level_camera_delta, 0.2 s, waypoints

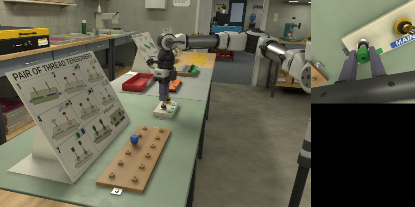R 44 322 1046, -1 100 0, 48 0 88, 23. Camera 399, 1 32 95, 100 -3 0

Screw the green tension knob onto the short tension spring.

R500504500500500500492
